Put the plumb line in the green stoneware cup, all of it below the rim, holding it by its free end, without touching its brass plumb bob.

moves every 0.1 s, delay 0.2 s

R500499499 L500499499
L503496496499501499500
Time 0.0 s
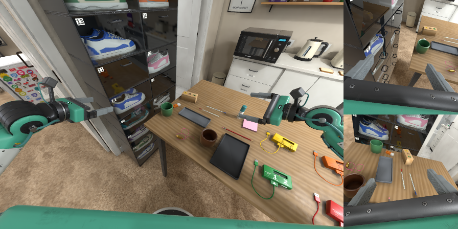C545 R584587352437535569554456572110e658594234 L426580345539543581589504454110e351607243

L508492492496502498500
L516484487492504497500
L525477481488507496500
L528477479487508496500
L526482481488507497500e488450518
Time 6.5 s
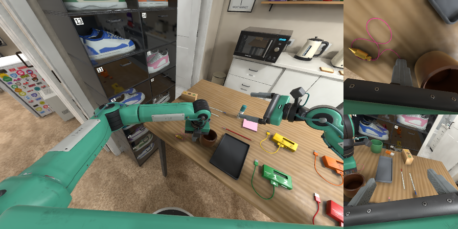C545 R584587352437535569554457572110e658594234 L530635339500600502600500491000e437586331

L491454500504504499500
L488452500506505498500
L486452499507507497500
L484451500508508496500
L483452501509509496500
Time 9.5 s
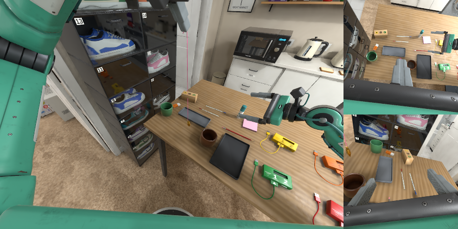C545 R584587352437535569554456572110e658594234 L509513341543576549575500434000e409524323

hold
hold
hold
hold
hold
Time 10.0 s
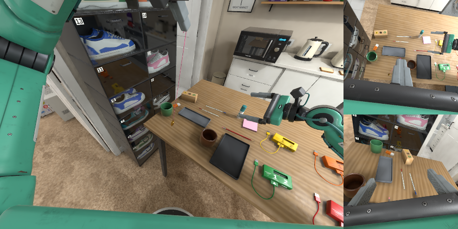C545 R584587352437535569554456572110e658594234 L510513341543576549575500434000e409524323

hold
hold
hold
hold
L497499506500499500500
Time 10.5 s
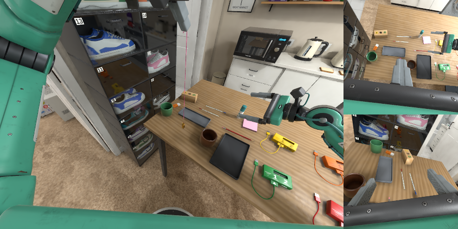C545 R584587352437535569554456572110e658594234 L510513341543576549575500434000e409524323

L494499514500497500500
L489499521500496500500
L483499525501495500500
L477499528501493499500
L473499531501491499500
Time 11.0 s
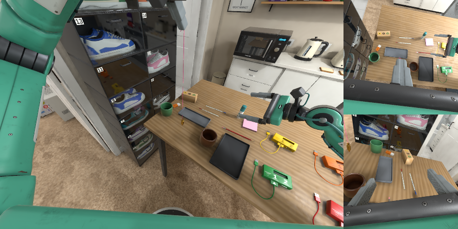C545 R584587352437535569554456572110e658594234 L507513347541576550577500437000e408525323

L473500532500490500500
L474499532500490500500
L479499531501490500500
L483499530501490500500
L490499529501490500500
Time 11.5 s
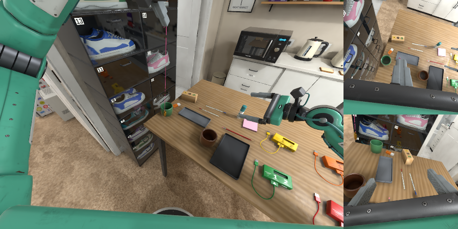C545 R584587352437535569554456572110e658594234 L494513364533575557587500450000e402527321

L497499527501491500500
L502501525501492500500
L505503523501493500500
L504507520501495500500
L503511515501497499500
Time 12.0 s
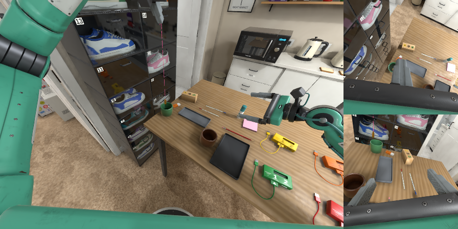C545 R584587352437535569554456572110e658594234 L490513380523575562594500466000e406526322

L500517507
L499521501500500500500
L498523499
L498523500
L498525513
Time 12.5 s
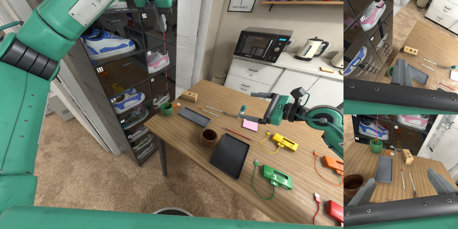C545 R584587352437535569554456572110e658594234 L492521387520575563596500471000e408530324

L495526523
L488525511
L483521492
L485517485
L491515488
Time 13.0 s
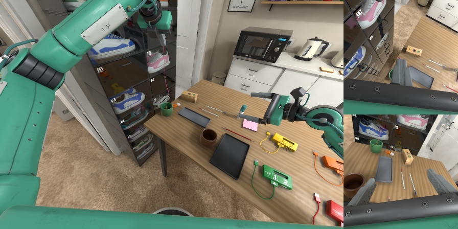C545 R584587352437535569554457572110e658594233 L490536393519575563596500470000e404538325

L501515494
L507515499
L509514502
L508513503
L505512503
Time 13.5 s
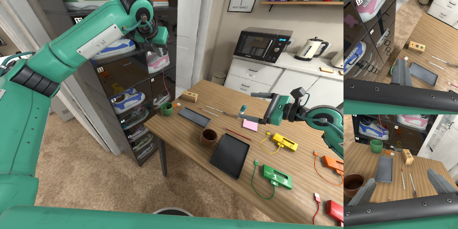C545 R584587352437535569554456572110e658594234 L488545389520575564596500471000e399544324

L503512502
L501513500
L500514499
L498515498
L497516497
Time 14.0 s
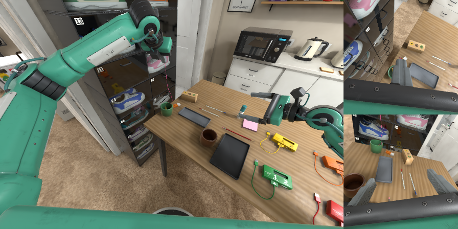C545 R584587352437535569554456572110e658594234 L491552391519575564596500471000e400547325

L497517497
L498516498
L499514499
L499511499
L499505499
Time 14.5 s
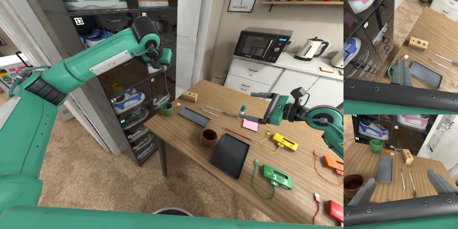C545 R584587352437535569554456572110e658594234 L491562391519575564596500471000e398553325

hold
hold
hold
L499500498
L499505498
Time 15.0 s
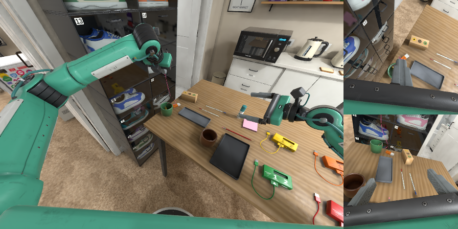C545 R584587352437535569554456572110e658594234 L491565391519575564596500471000e398554325

L499511498
L499517499e497505499
L498522499499500500500e497508499
L498523499498500500500
L499524498
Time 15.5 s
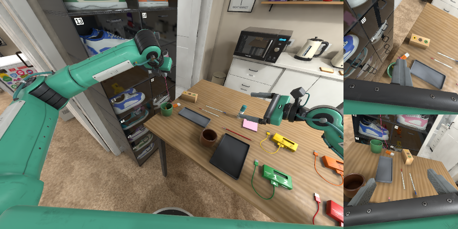C545 R584587352437535569554456572110e658594234 L491570391519575564596500471000e397556325

L499524498498500501500
L499524498498500501500
L499523499498500501500
L499524499497500501500
L499524498497500500500
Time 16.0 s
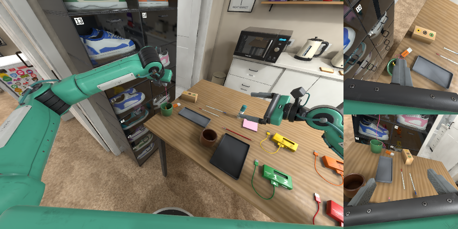C545 R584587352437535569554456572110e658594234 L491583391519577561596500471000e396562324

L499524498497500500500
L498523499497500501500
L499524499497500501500
L499524499498500501500
L499524498498500501500
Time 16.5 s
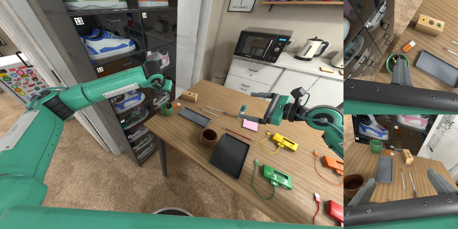C545 R584587352437535569554456572110e658594234 L491597391517581556596500471000e396569324

L499523499498500501500
L499523500498500500500
L500524502498500500500
L500524503498500500500e506508501
L500524503
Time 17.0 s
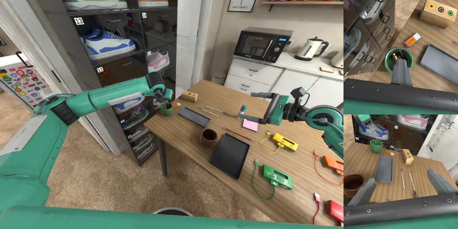C545 R584587352437535569554456572110e658594234 L491610391516583553596500471000e397575324

L500522503500500500500
L500517500
L500509500
L499503500500500500500
hold
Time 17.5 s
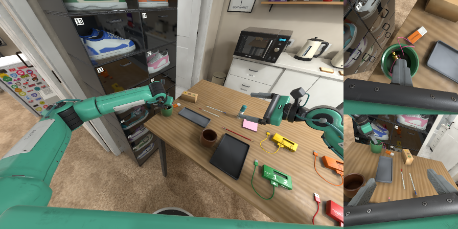C545 R584587352437535569554456572110e658594234 L491624393516585551596500471000e399580323

hold
hold
hold
hold
hold
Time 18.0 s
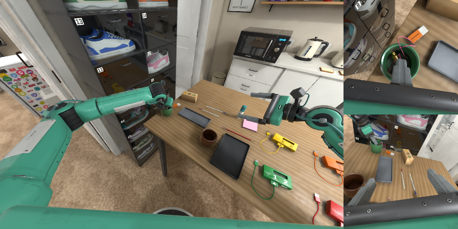C545 R584587352437535569554456572110e658594234 L491625393516585551596500471000e399581323

hold
hold
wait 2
L499493499
L499484499
L499470499502500500500
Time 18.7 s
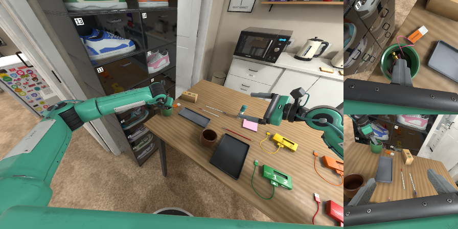C545 R584587352437535569554456572110e658594234 L491625393516585551596500471000e399581323

L499459499502500499500
L499455498502500499500
L499454498502500499500
L499454498502500499500
L499454498502500500500e502476503
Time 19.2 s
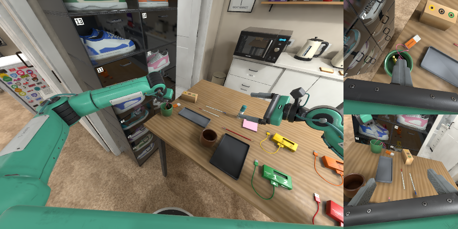C545 R584587352437535569554456572110e658594234 L491608393516583553596500471000e398574324

L499455497502500500500e501477502
L499454497502500499500e502477502
L498455498502500499500
L499453498503500499500
L499454497
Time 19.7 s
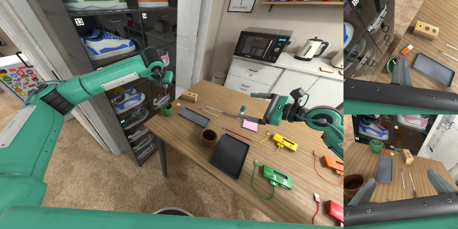C545 R584587352437535569554456572110e658594234 L491583392517581556596500471000e398561325

L499454497502500499500
L499454496502500499500
L499455496503500500500
L499456496
L499459496502500499500
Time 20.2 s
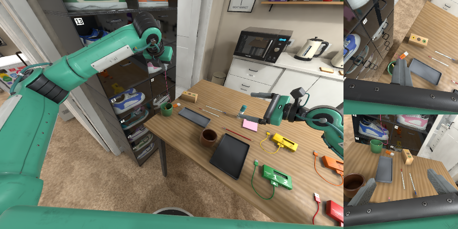C545 R584587352437535569554456572110e658594234 L491558390519578559596500471000e400549326

L500463495502500499500
L499467495502499499500
L500471495
L500476495501500500500
L500481496501500500500
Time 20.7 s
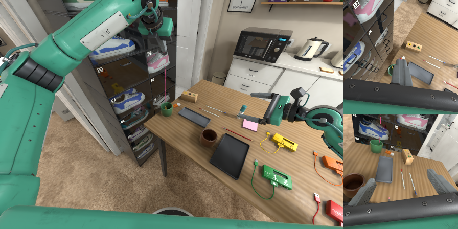C545 R584587352437535569554456572110e658594234 L492537388519576562596500471000e404538325

L499485496
L499490497501500500500
L499493497
hold
hold
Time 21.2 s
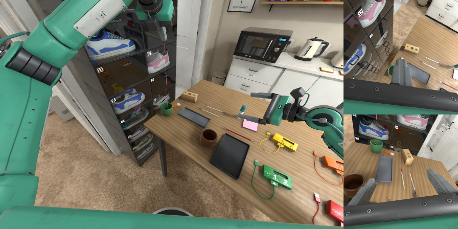C545 R584587352437535569554456572110e658594234 L492528387519575563596500471000e406533325

hold
hold
L496509516
L493519529
L487523516
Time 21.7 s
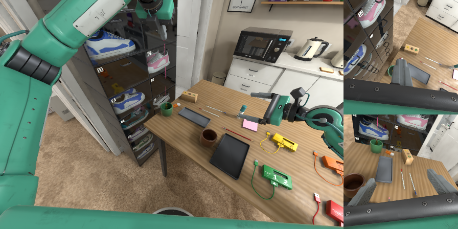C545 R584587352437535569554456572110e658594234 L492527386519575563596500471000e406533324

L482521494
L484517485501500499500
L492515487
L501515493
L507515499
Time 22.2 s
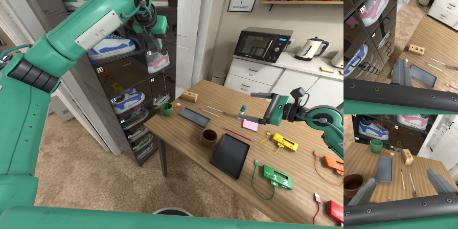C545 R584587352437535569554456572110e658594234 L486538391519575564596500471000e400540324

L509514502
L508513503
L505512503
L503512502
L502513500
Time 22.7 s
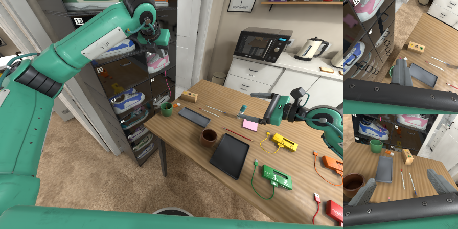C545 R584587352437535569554457572110e658594234 L490546391519575564596500471000e400544325

L500514499
L498515498
L497516497
L497517498
L498517499
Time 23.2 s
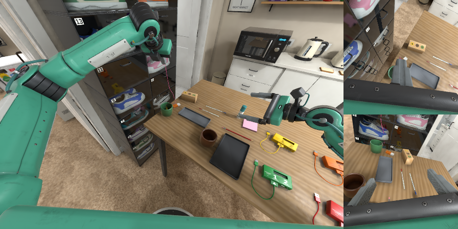C545 R584587352437535569554456572110e658594234 L491554392519575564596500471000e400549325

L499514499
L499510498
L499505498
hold
hold
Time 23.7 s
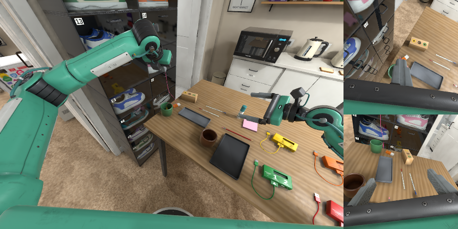C545 R584587352437535569554456572110e658594234 L490563391519575564596500471000e398553325

hold
hold
hold
hold
hold
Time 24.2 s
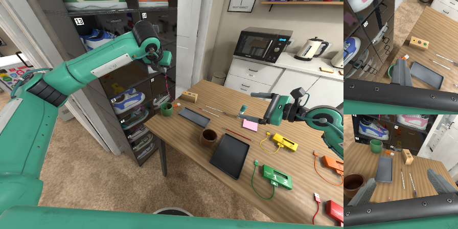C545 R584587352437535569554456572110e658594234 L491563391519575564596500471000e398554325

hold
hold
hold
hold
hold
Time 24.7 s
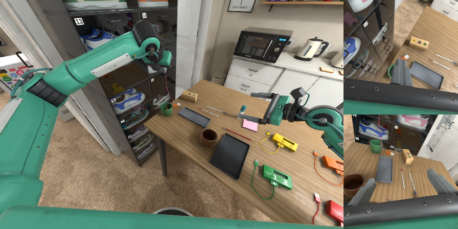C545 R584587352437535569554456572110e658594234 L491563391519575564596500471000e398554325

hold
hold
hold
hold
hold
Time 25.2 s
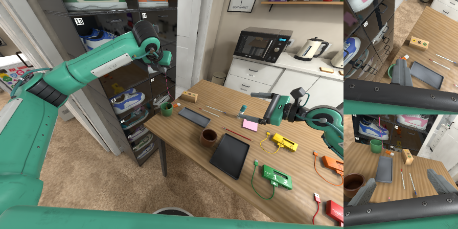C545 R584587352437535569554456572110e658594234 L491563391519575564596500471000e398554325

hold
hold
hold
hold
L499492498
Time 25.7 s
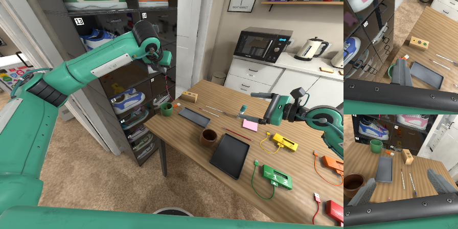C545 R584587352437535569554456572110e658594234 L491563391519575564596500471000e398554325

L499482497e502489500
L499470496e504483500
L500463495e508480501
L501460495e510479501
L500461496e509479500
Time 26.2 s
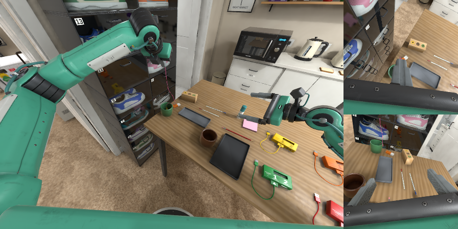C545 R584587352437535569554456572110e658594234 L491554390519574564596500471000e399549325

L499466496
L499472497
L498479498
L498482499
L499484499
